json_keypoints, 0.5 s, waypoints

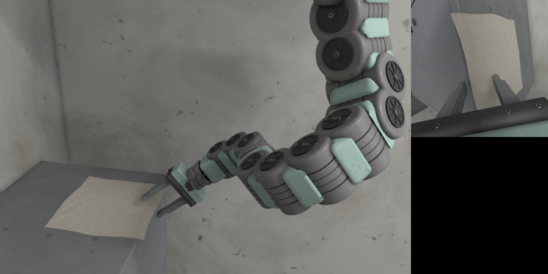R 495 -101 863, 76 1 -65, 65 1 76, 54. Base. Camera 276 676 1424, 10 -91 -40, -99 -13 5
{"arm": {"points": [404.1, -102.4, 941.1, 470.8, -101.6, 834.7, 519.0, -100.9, 890.6]}, "base": [0.0, 0.0, 0.000]}

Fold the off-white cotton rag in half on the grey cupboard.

{"arm": {"points": [403.9, -105.2, 940.9, 488.1, -103.8, 854.8, 501.2, -103.5, 869.9]}, "base": [-0.2, 0.0, 0.000]}
